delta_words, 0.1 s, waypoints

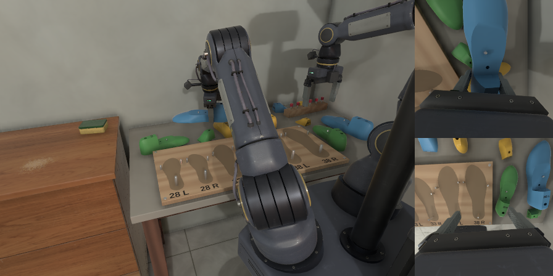R 398 317 824, 0 100 0, 94 0 33, 110. L 6 403 922, 3 98 21, 10 -21 97, 58. Base. Camera 499, -2 49 87, 100 3 0

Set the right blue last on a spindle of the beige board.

R right 54 down 1 away 19 cw 2 close 37 L right 79 up 2 near 32 cw 10 tipleft 1 close 10 B500500500
